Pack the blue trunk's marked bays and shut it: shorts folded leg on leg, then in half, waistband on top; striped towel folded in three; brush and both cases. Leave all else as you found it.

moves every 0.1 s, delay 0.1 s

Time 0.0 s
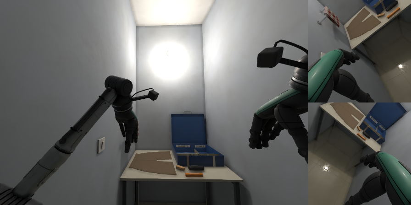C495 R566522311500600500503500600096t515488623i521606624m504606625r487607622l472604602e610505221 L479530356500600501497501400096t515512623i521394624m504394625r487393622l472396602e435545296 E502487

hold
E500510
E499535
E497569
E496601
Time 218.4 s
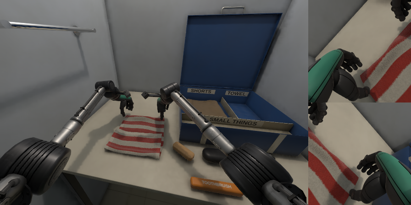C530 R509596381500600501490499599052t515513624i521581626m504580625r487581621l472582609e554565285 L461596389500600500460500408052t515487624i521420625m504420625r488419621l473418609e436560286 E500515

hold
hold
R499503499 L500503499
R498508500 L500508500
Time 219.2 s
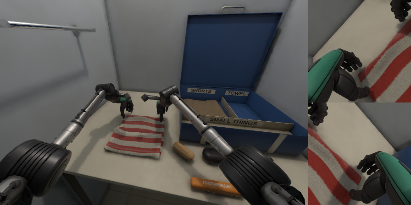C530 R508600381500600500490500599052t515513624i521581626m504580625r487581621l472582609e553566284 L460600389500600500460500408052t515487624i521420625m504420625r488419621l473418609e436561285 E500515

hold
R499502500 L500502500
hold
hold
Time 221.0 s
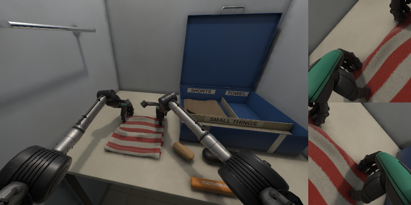C530 R507606380500600501490499599052t515514624i521581626m504580625r487580621l472582609e553569283 L460606388500600500460500409052t515486624i521420625m504420625r488419621l473418609e435565284 E500515

R500502498t500505500i500495500m500495500r500495500l500495500 L498502497t500495500l500506500
R501503497t500505500i500495500m500495500r500495500l500495500 L498502496t500495500i500505500m500505500r500504500l500506500
R501502497t500504500i500494500m500495500r500495500l500495500 L498503497t500496500i500505500m500504500r500504500l500506500
R501502497t500504500i500494500m500495500r500495500l500495500 L498502497t500496500i500505500m500504500r500504500l500505500
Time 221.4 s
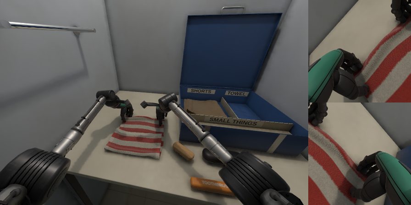C530 R507607379500600501489499599041t515519624i521575626m504574625r487574622l472576609e554570283 L460606387500600500460500409040t514481624i521425625m504426625r488425621l472426609e434566283 E500515

R500502497t500504500i500494500m500495500r500495500l500495500 L498502497t500496500i500505500m500504500r500504500l500505500
R500502496t500504500i500494500m500495500r500495500l500495500 L498503497t500496500i500505500m500504500r500504500l500505500
R500502496t500504500i500494500m500495500r500495500l501495500 L498502497t500496500i500505500m500504500r500504500l500505500
R501502497t500504500i500494500m500495500r500495500l501495500 L498502496t500496500i500505500m500504500r500504500l500505500
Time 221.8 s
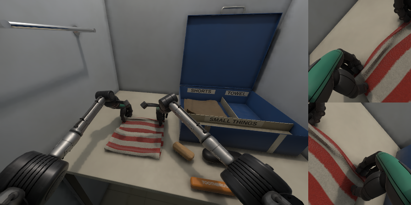C530 R507607378500600501490499599029t515524624i521568626m504568625r487567622l472569609e555571282 L460606386500600500460501409031t515477624i521431625m504431625r488430621l472433609e433568282 E500515

R501502497t500504500i500493500m500495500r500495500l500495500 L498503496t500496500i500505500m500504500r500504500l500505500
R501502497t500504500i500493499m500495500r500495500l500495500 L498503497t501496500i500505500m500504500r500504500l500505500
R501502496t500504500i499493499m500495500r500495500l500495500 L498502497t501496500i500506500m500504501r500504500l500505500
R501502497t500504500i499493499m500495500r500495500l500495500 L497503497t501496500i500506499m500504500r500504500l500505500
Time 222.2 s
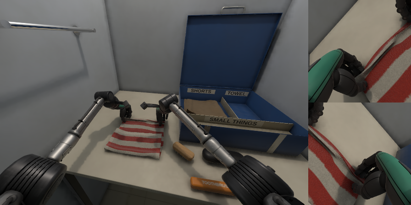C530 R507606377500600501489499599017t515528624i522560626m505561625r487561622l472562609e556572282 L459606384500600500460501409021t515471624i521436626m504436625r488435621l472439609e432569281 E500515

R501502497t500504500m499495500r500495500l500495500 L497503497t500496500i499507499m500505500r500504500l500505500
R501502496t500504500i500495500m499495500r500495500l500495500 L497502496t500496500i499506500m500505500r500504500l500505500
R502502496t500505500i500495500m500495500r500495500l500495500 L497502496t500496500i500505500m500504500r500504500l501505500
R502502497t500505500i500494500m500495500r500495500l500494500 L497503497t500496500i500506500m500505500r500504500l501505500
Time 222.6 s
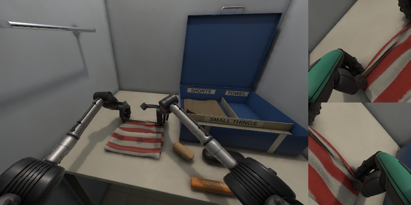C530 R507606375500600501489499599008t515533624i521556626m504556626r487555622l472556609e557573281 L459606383500600500460501409009t515466624i521442626m504442625r488440621l472446609e431571280 E500515

R502503497t500506500i500493499m500494500r500494500l500494500 L498503497t500496500i500507499m500505500r500504500l500505500
Rt500508499i500497499m500493499r500495500 Lt500496500i500508499m500505500r500504500l500503500
Rt500505499i500495499m500497499 Lt500495500i500508499m500505500r500504500
Rt502519494i499488496m501494497 Li499503499m500506500r500504500
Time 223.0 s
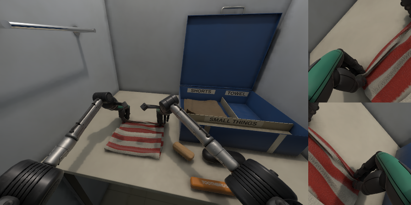C530 R507606375499600501489499599005t515533626i521553626m503552627r487548622l472549609e557574281 L459606382501600501460501409004t515465625i522446627m504446626r488445621l472451609e430572280 E500515

Rt503532487i498481492m501490495 Lt500498499m500507499r500504500
Rt505540480i497476488m501487493 Lt500488496i499509497m500504497r500506500
Ri497477489 Lt502474490i499515494m500507495
Lt504462483i498521491m500510494
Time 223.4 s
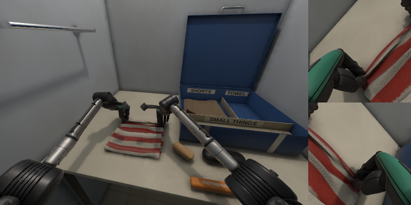C530 R507606374499600501489499599002t515535625i521552626m502551626r487547622l472549609e557574281 L459606382501600500460501409002t515466625i521449626m504448626r488451622l472451609e430572280 E500515

Lt504460480i497522489
R501503500t504538481
hold
R501502500 L497502500
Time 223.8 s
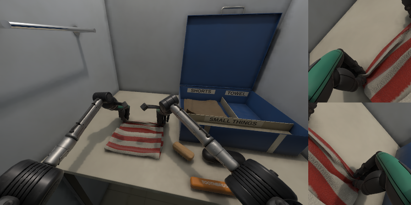C530 R507606374500600501489499599000t516536625i522552626m502550625r487547622l472549609e557574281 L459606382501600500460500408000t515462625i521448626m502451625r488453621l472451609e430572280 E500515

R501499499 L497499498t504463481
R501494497 L497495497500500501500
R501490495 L497491496
R500488495 L498488495
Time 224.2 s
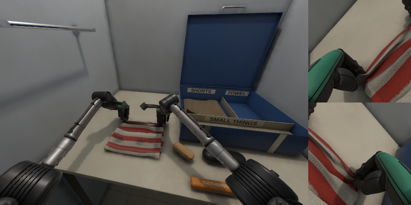C530 R507605373500600500490500599000t516536625i522552626m502550625r487547622l472549609e558574280 L458604381500600500460500409000t515462625i521447626m502450625r488453621l472451609e429572279 E500515

R501488495 L498488495
R500488496 L498489495
R500488496 L498490495
R500489495 L498490495
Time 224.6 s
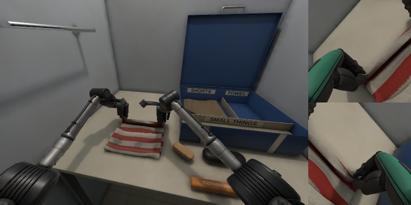C530 R507600371500600500490499599000t516536625i522552626m502550625r487547622l472549609e559574280 L458600379500600500460500409000t515462625i521447626m502450625r488453621l472451609e428573278 E500515

R500493497
L498497499
hold
hold
hold
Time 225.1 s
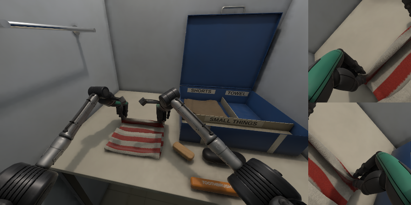C530 R507598370500600500490500599000t516536625i522552626m502550625r487547622l472549609e559574280 L458598378500600500460500409000t515462625i521447626m502450625r488453621l472451609e427573278 E500515

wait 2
R500495495 L498496495
R499491491 L498491491
R499489489 L498489489
R499489489 L497488489
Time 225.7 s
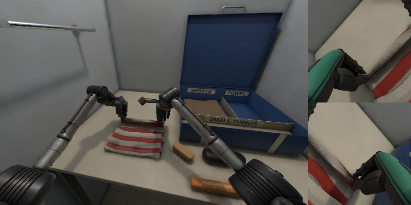C530 R507596368500600501490499599000t516536625i522552626m502550625r487547622l472549609e560574280 L457596376500600500460500409000t515462625i521447626m502450625r488453621l472451609e426574277 E500515

R499489489 L497489489
R498490489 L498490489
R498493488 L498492488
R498495486e506501499 L497494486
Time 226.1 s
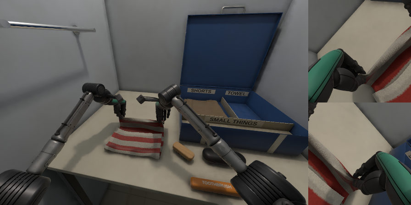C530 R506591364500600501490499599000t516536625i522552626m502550625r487547622l472549609e561575280 L457591372500600501460501408000t515462625i521447626m502450625r488453621l472451609e423575275 E500515

R498496486e509500499 L497496485
R498496486e509500499 L497496486
R498497486 L497497486
R498497486 L497497486
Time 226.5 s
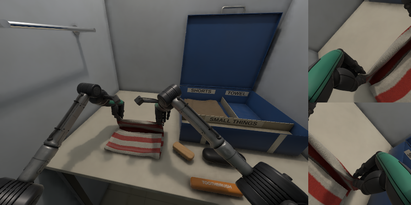C530 R505590358500600501490499599000t516536625i522552626m502550625r487547622l472549609e564575279 L456590366500600501460501408000t515462625i521447626m502450625r488453621l472451609e420578273 E500515

R499500486 L498500486
R498504486 L498503487
R498507487 L498506487
R498506487 L498506487
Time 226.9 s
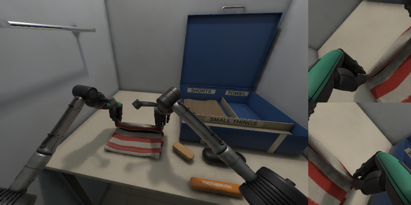C530 R504591352500600501490499599000t516536625i522552626m502550625r487547622l472549609e566578277 L455590360500600501460501408000t515462625i521447626m502450625r488453621l472451609e417581269 E500515

R498505487 L497506486499501500500
R498506487 L497506487
R499508489 L498508489
R499511491 L499511491
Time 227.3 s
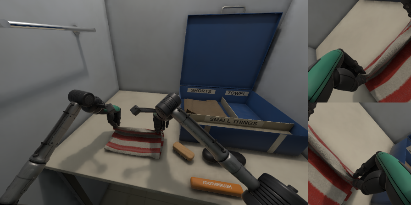C530 R503593347500600501490499599000t516536625i522552626m502550625r487547622l472549609e567581275 L454593355500600500459500409000t515462625i521447626m502450625r488453621l472451609e415584265 E500515

R499511492 L499511492
R499511492 L499512492500500501500
R499511492 L499511492
R499511492 L499510492
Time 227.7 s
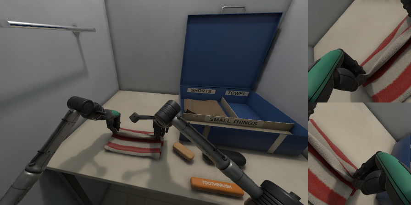C530 R503598344500600501490499599000t516536625i522552626m502550625r487547622l472549609e568584272 L453598351500600500459500409000t515462625i521447626m502450625r488453621l472451609e413587261 E500515

R500507495 L499506495
R500502498
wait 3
R500501498499500500500t503534484i497480491m503493496r500502500l500502501 L499501498499500500500t504467484i498521491m502506496r499497501l499498501
R500502496498500500500t501513494i499499498m501506499r499512502l497513503 L499502496498500501500t501489495i500501499m501492500r499488502l498488503
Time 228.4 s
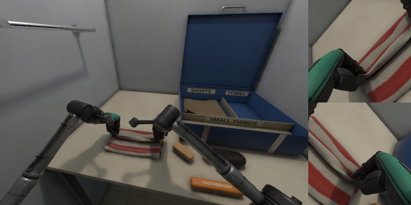C530 R503600342500600500490500599000t516536625i522552626m502550625r487547622l472549609e569585271 L453600350500600500459500409000t515462625i521447626m502450625r488453621l472451609e412588258 E500515

R500503495497500499500t499485500i500522501m501527502r499529502l499529502 L499503495498500501500t500517501i500478501m501473502r498471502l497472502
R500502496497500499500t499470500i499530499m500530501r499532501l501531499 L499503495498500501500t499532500i500469499m500467501r499464500l500469500
R499502496t499467500i499528498m502522499r501520499 L499503495498500501500t500534500i499470498m502475499r501476498
R499502495498499500500t500483499i499515498m501513498r502509498l502510498 L499502495498500501500t500518499i500486498r502489498l502491498
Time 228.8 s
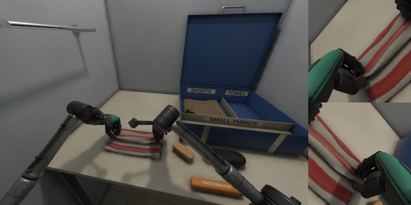C530 R503602340501600497490503599034t515524625i522572627m503573627r486574624l470576612e569585271 L453602348499600497459497409033t515475625i521428627m503426627r486425624l469424612e412588258 E500515

R499502494498499500500t500496499i500504499r501506498l501506499 L500501495498500501500t500504499r501497499l502495498
R499500494498500500500t500501500m500503500 L500500495t500499500i500501500m500499500l502495498
R499499494m500501500 L500499495499500500500
R499499494498500500500 L499499494498500500500l500499500
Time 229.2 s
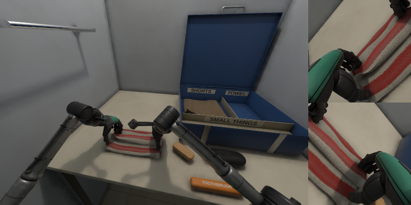C530 R502602338501600494489506599063t515507624i521586625m504585625r487585622l472588610e568586270 L452602346497600495460494409063t515492624i521414625m504415625r487414622l472413609e411589257 E500515

R499499495 L499499494
R499499495499500500500 L499499494499500501500
R499499494499500500500 L499499494499500501500
R499500494498500500500 L499499494498500501500
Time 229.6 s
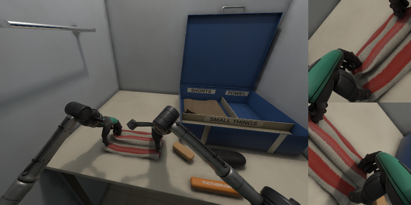C530 R502602336501600493489507599063t515508624i521586625m504586625r487586621l472588610e568586270 L452602344497600493460493409063t515492624i521414626m504414625r487414622l472412609e411589257 E500515

R499499494 L499499494
R499499494499500500500 L499499494
R499499494499500500500 L499499494499500500500
R499500494498500499500 L499499494498500501500
